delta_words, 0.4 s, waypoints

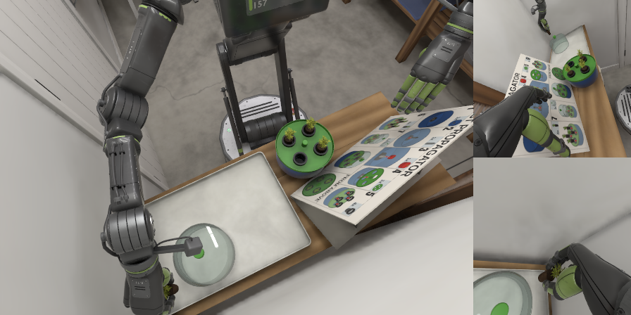R -208 637 -50, 0 100 0, -7 0 -100, 18, tips 15 28 124, 23 62 125, 7 62 125, -10 41 61, -21 40 55. L 366 593 405, 1 100 -1, 61 0 80, 96, tips 15 12 123, 21 -106 124, 4 -106 125, -13 -107 122, -28 -104 102. Base. Camera 811, -9 93 37, 100 9 0

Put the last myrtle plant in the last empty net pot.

R right 114 up 18 away 90 ccw 20 close 15t500506499i500498500m500498499r500499500l500500500 L right 0 tipaway 0 B500500500
